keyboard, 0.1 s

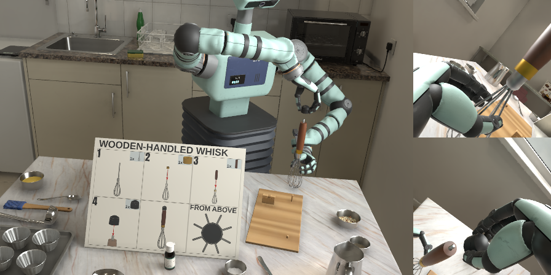R 342 480 1293, 0 100 0, 97 0 -24, 19, tips 13 23 104, 18 55 105, 3 55 105. L 349 701 1300, -69 5 -72, -72 5 69, 22, tips 13 -19 104, 18 -53 105, 3 -56 105. Base. Camera 1582, 2 42 91, 100 -5 0

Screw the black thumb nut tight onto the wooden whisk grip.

R> f1 w1 x15 L> x15
